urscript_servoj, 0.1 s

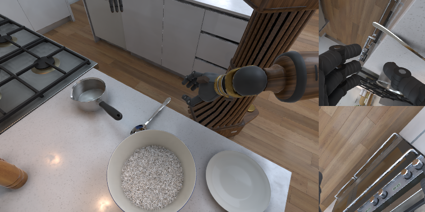R joints 53 0 61 0 -114 -90, 699 -236 194, 0 0 -100, 0 100 0, 126, tips 0 -75 145, 23 74 147, 0 74 147, -23 74 147. L joints -15 68 103 -76 52 60, 487 387 132, 38 -59 -71, 51 77 -37, 28, tips 0 24 145, 23 -22 146, 0 -22 146, -23 -22 146. Torso joints 916. Camera 684 787 598, -14 -60 -79, -98 20 2
servoj([0.9220, -0.0010, 1.0697, -0.0010, -1.9926, -1.5714]) # right
rq_move(0) # right
set_thumb([0.000, -0.075, 0.145]) # right
set_index([0.023, 0.074, 0.147]) # right
set_middle([0.000, 0.074, 0.147]) # right
set_ring([-0.023, 0.074, 0.147]) # right
servoj([-0.2605, 1.1795, 1.7980, -1.3259, 0.9148, 1.0508]) # left
rq_move(198) # left
set_thumb([0.000, 0.024, 0.145]) # left
set_index([0.023, -0.022, 0.146]) # left
set_middle([0.000, -0.022, 0.146]) # left
set_ring([-0.023, -0.022, 0.146]) # left
set_torso([0.916])

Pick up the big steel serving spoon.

servoj([-0.2568, 1.1036, 1.7893, -1.3659, 0.8845, 1.2451]) # left
set_thumb([0.000, 0.024, 0.144]) # left
